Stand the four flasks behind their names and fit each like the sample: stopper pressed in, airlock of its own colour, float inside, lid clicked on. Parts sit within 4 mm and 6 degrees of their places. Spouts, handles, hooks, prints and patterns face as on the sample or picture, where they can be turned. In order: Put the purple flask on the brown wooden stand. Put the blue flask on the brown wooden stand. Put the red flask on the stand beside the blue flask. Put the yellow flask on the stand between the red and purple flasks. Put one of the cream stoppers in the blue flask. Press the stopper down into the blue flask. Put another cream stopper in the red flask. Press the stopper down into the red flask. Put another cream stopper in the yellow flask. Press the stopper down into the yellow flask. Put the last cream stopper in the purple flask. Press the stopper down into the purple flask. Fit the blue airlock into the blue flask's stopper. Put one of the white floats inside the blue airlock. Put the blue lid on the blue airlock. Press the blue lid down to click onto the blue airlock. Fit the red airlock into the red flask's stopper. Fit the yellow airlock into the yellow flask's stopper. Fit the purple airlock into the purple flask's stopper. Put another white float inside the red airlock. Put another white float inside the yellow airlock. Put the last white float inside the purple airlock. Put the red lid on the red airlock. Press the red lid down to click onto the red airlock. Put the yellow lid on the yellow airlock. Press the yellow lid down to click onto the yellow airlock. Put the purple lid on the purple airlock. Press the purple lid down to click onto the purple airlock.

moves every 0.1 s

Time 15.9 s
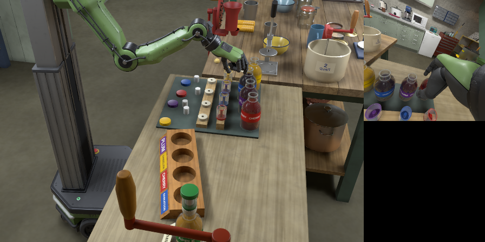C537 R553689579523596514590485459031t515515624i515579626m506544574r490540567e452674583

R520499506491487510500
R519500506491487510500
R519499506491486509500
R519498506491485507500
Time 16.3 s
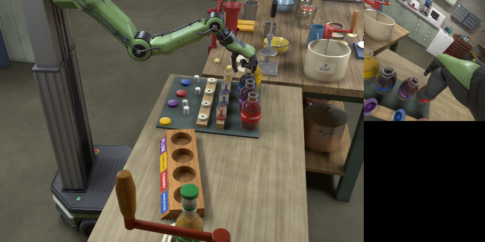C537 R560688581508600506597494476031t515515624i515579626m506544574r490540567e464665586

R518499507491485506500
R516500506492486505500
R510505504495491502500
R504511501
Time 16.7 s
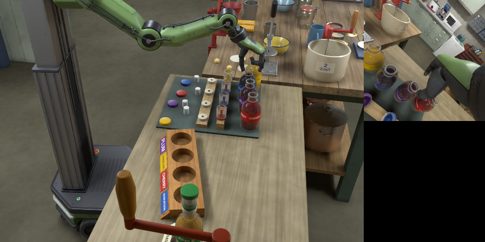C537 R567689583500600493600500498031t515515624i515579626m506544574r490540567e472656588

R500512500
R499508500500500500500
R500504500
hold
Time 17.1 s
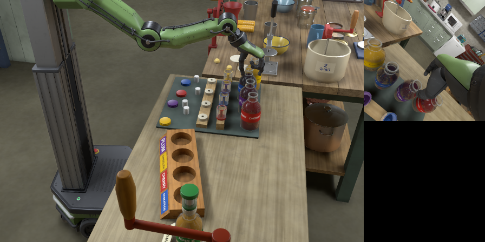C537 R567693583500600493600500499031t515515624i515579626m506544574r490540567e471657588

R500501500
hold
hold
hold
R500509500
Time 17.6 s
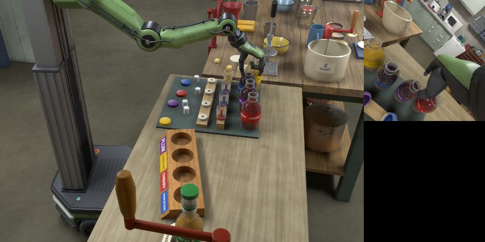C537 R567693583500600493600500499031t515515624i515579626m506544574r490540567e471657588

R500519500
R500523500
R500520500t500505500i500495500
R499513500t500506500i500494500
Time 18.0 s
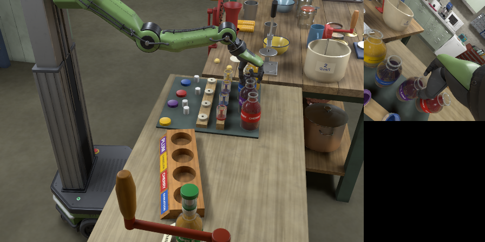C537 R567702583499600493600500499028t515517625i515577626m506544574r490540567e470658588

R499506500i500494500
R500502500t500505500i500493500
Rt500504500i500494500
Rt500504500i500493500
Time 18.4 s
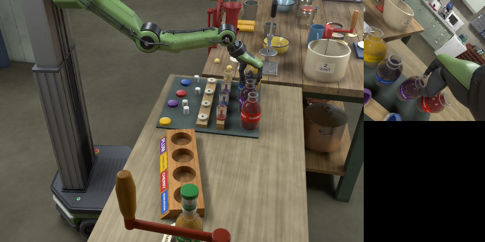C537 R567703583500600493600500499020t515522625i515571626m506544574r490540567e470659588

R500501500t500501499i500496499
Rt500508498i501489497m500500499r500500498
Rt501516496i502483495m500500497r500500497
Rt502520495i503479494r500500497
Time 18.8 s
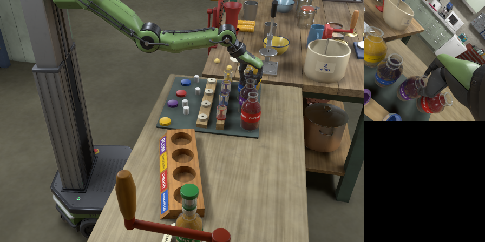C537 R567703583500600493600500499018t515523624i515569625m506544572r490540564e470659588

Rm500500497r500500497
R499499500m500500497r500500497
R499493500t501519495i503479494m500500497r500500497
R499485500m500500497r500500497
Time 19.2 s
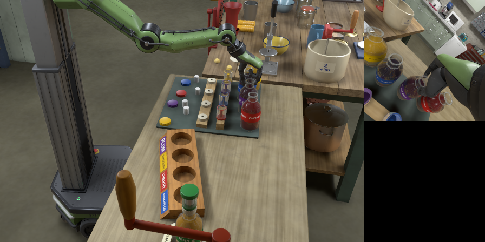C537 R567702583499600493600501499018t515523624i515569625m506544569r490540561e470659588

R501471500
R500458500t501520495i503480494m500500497r500501497
R496448500
R491446500m500500497r500501498
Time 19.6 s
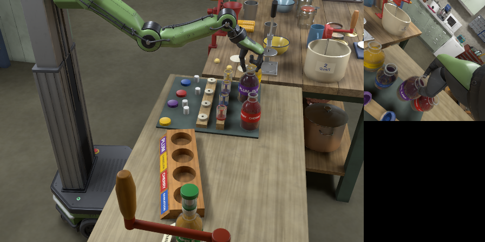C537 R566686583500600493600500498018t515523624i516568626m506544565r490541557e471657588

R484449498499500500500
R477458497499501500500m500501498r500501499
R469469494499502500500
R463477491498502500500
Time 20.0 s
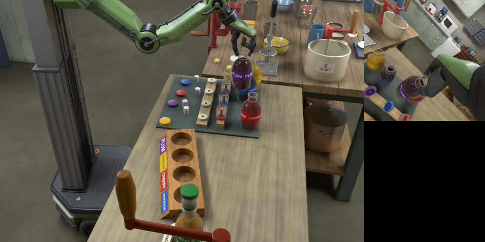C537 R555670581500600491600499497018t515523624i516569626m506545563r490542556e470659586

R458488485498504501500
R456496480498507501500
R456503473498510501500
R457508468497512501500
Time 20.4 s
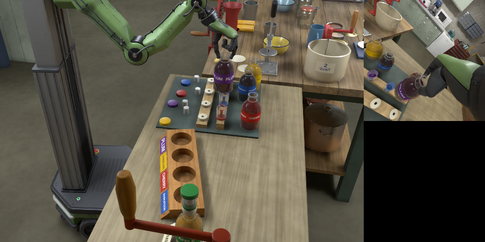C537 R537670571499599488599500485018t515523624i516569626m506545563r490542556e460667580

R459511463497515501500
R461514461497517501500
R463515460498518501500
R465515461498518502500
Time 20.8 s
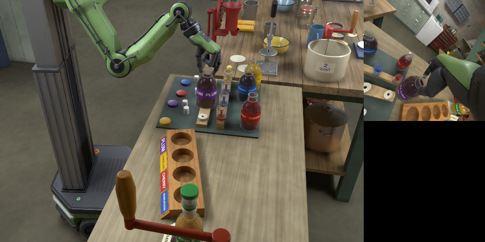C537 R521677554494599486592500462018t515523624i516569626m506545563r490542556e446673566

R467514462498518502500
R469514463498518502500
R470515465498518501500
R473515469498517501500
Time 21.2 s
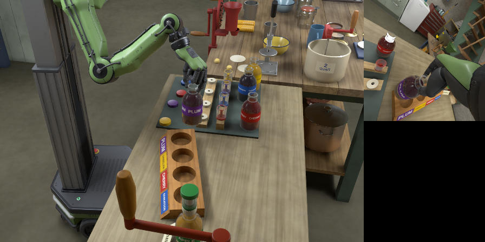C537 R508684539488598485579500438018t515523624i516569626m506545563r490542556e433673553

R477515474498515501500
R482513479499511501500
R487510486499508501500
R492507492499505501500
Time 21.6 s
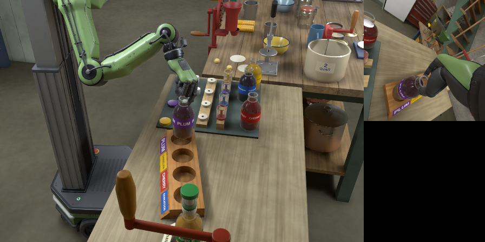C537 R502690531485598486568500427018t515523624i516569626m506545563r490542556e425672547

R496505497
R499503499
R500501501500499500500
R500500501
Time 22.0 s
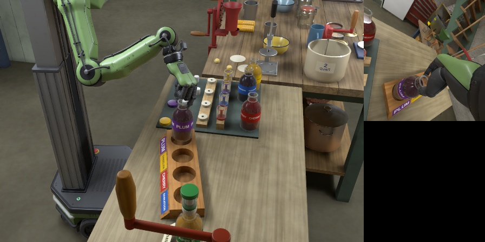C537 R501692530485598486568500427018t515523624i516569626m506545563r490542556e424672547

hold
R499498501
hold
hold
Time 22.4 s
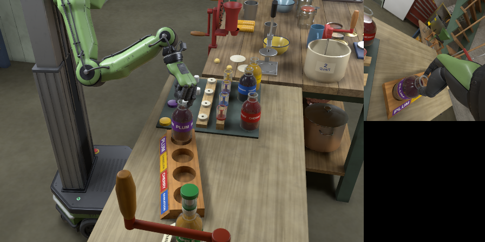C537 R501692530484598486568500427018t515523624i516569626m506545563r490542556e423672547

hold
hold
hold
R500497502
